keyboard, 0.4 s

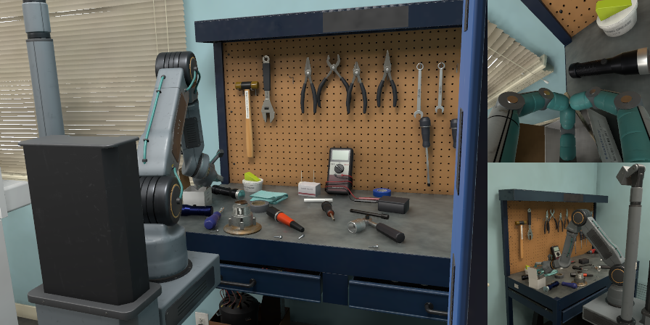R -146 405 1659, 7 41 91, 28 87 -41, 2, tips 0 -9 133, 9 5 133, -7 3 133. Camera 498, -1 21 98, 100 5 0

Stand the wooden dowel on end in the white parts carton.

> f2 x2
